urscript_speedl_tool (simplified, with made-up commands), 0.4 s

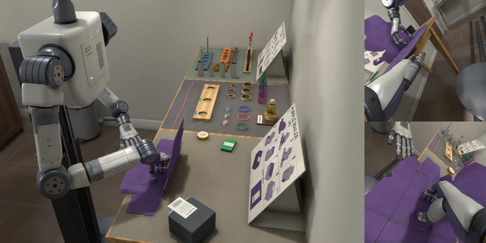R -138 928 1087, 1 100 -1, 27 0 96, 41, tips 15 18 124, 21 73 125, 4 74 125, -12 75 122, -27 77 109. L -292 1010 1350, 11 97 -24, -41 26 88, 30, tips 55 -104 74, 27 -144 97, 5 -154 102, -18 -145 98, -40 -122 85. Base. Camera 1765, -2 53 85, 100 3 0

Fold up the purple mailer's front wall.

right: speedl(in_tool([0.000, 0.000, 0.000, -0.01, 0.00, 0.00]), a=5)
right: rq_move(150)
right: set_thumb([0.001, 0.003, 0.000])
right: set_index([0.000, 0.003, 0.002])
right: set_middle([0.000, 0.000, 0.000])
right: set_ring([0.000, 0.000, 0.000])
right: set_little([0.000, 0.000, 0.000])
left: speedl(in_tool([0.106, -0.155, 0.044, 0.01, -0.01, -0.02]), a=5)
left: rq_move(177)
left: set_thumb([0.000, 0.000, 0.000])
left: set_index([0.000, 0.000, 0.000])
left: set_middle([0.000, 0.000, 0.000])
left: set_ring([0.000, 0.000, 0.000])
left: set_little([0.000, 0.000, 0.000])
set_base([0.000, 0.000, 0.000])
